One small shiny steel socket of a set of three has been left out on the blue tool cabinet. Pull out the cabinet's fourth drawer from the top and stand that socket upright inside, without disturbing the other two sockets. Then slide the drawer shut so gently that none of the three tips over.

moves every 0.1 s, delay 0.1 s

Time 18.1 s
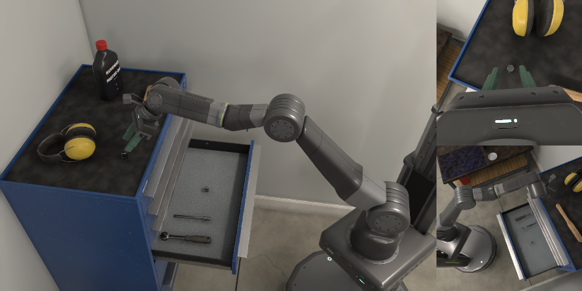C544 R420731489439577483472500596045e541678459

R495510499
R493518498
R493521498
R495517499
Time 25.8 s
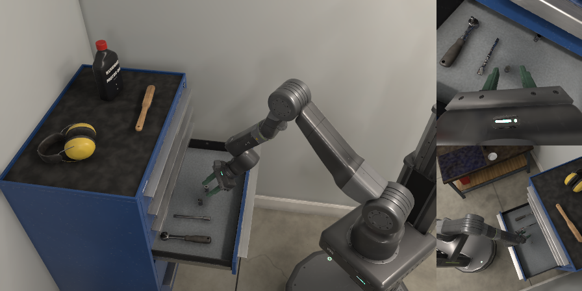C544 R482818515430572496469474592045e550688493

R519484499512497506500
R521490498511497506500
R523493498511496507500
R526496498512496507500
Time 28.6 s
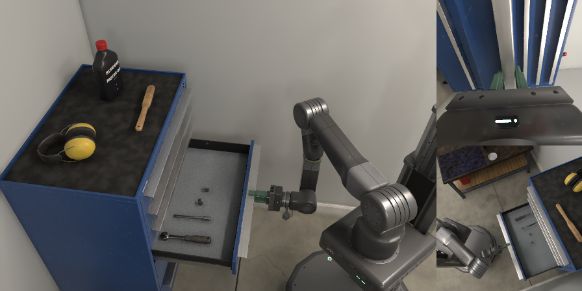C544 R525827514401500516500400500023e579738535

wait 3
R495499500
R490499501
R480499502
R471499504
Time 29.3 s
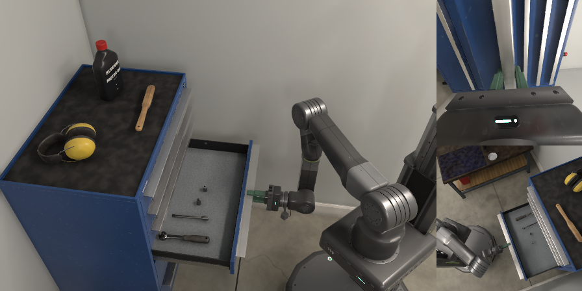C544 R522827514401500516500400500024e577737535

R460499505
R452499506
R448499507
R448499507
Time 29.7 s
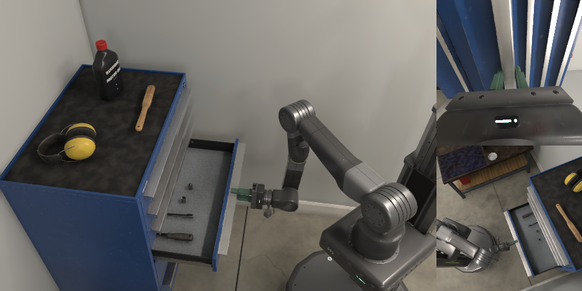C544 R504827517401500516500400500024e565735528

R448499507
R448499507
R447499506
R448499506
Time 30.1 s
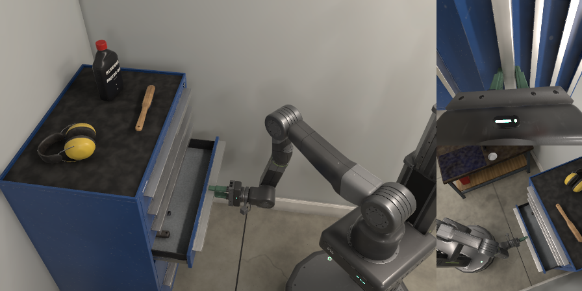C544 R481827521401500516500400500024e552733518

R451499506
R456499505
R465499503
R474499502
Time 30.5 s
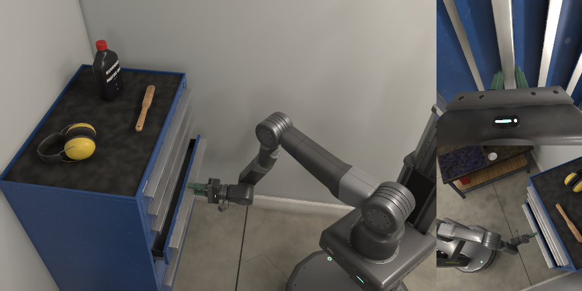C544 R461827524401500516500400500024e543736510

R484499500
R490499499
R493499498
R493499498
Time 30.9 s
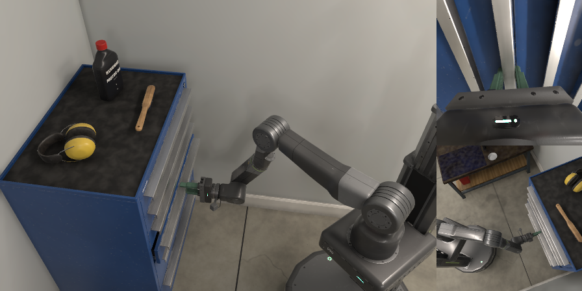C544 R454827525401500516500400500024e541737508

R493499498
R493499498
R494499498
R495499498
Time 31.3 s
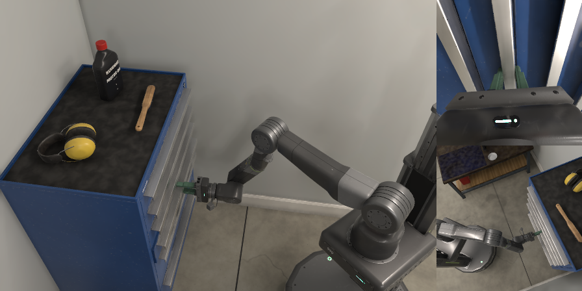C544 R451827526401500516500400500024e540738507

R497499497
R498499497500500500521
R498499497
hold
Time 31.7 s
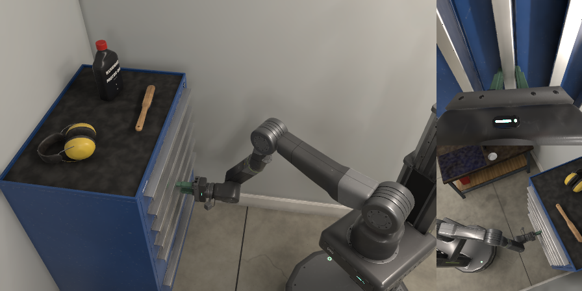C544 R449827526401500516500400500024e539739506

hold
hold
hold
R501500500
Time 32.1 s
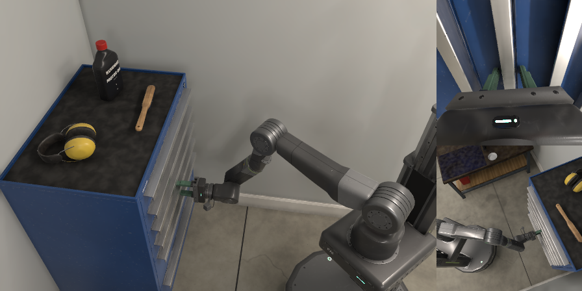C544 R448827525401500516500400500045e539739505

hold
hold
R505499499501500500509
R511499498501500500533
R521499497500500500500
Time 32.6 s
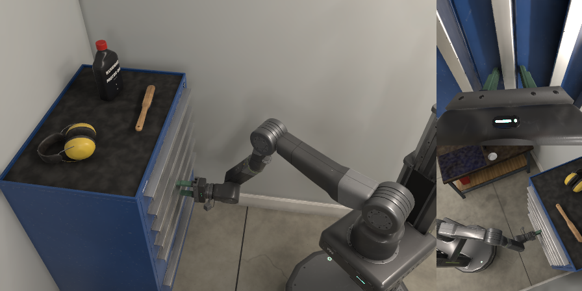C544 R449827525401500516500400500045e539739506

R530499495500500500540
R538499494500500500537
R542499493
R540499493
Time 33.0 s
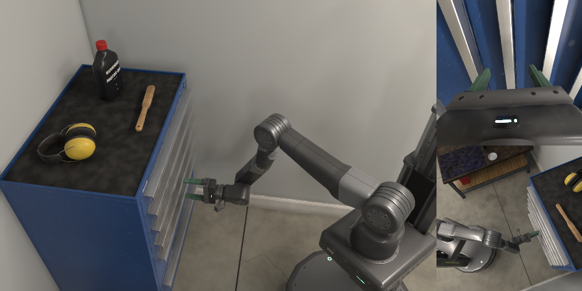C544 R461827523401500516499400500090e543735510

R533499494
R523499496
R514499497
R506500498
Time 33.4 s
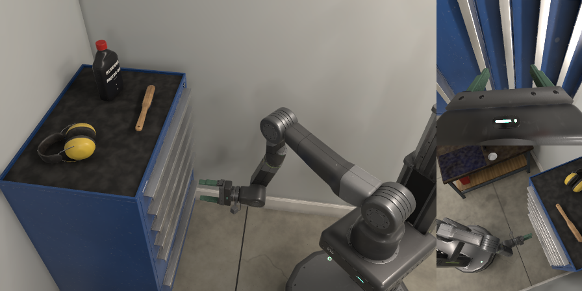C544 R476827521401501516499400500090e548733514

R502500499
hold
hold
hold
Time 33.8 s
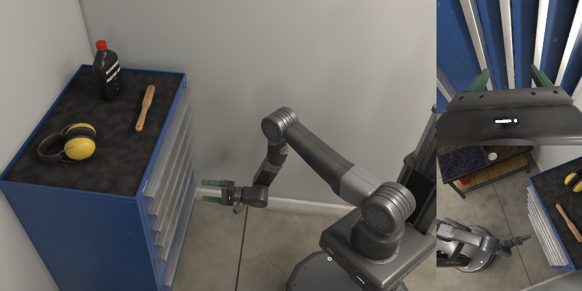C544 R477827521401500516500400500090e549734515

hold
hold
hold
hold
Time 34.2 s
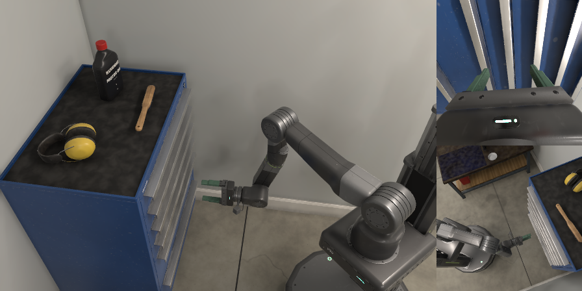C544 R477827521401500516500400500090e549734515

hold
hold
hold
hold
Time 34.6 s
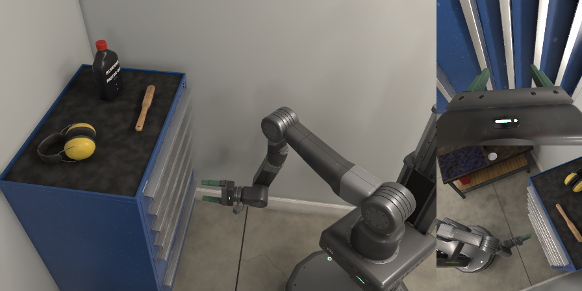C544 R477827521401500516500400500090e549734515

done
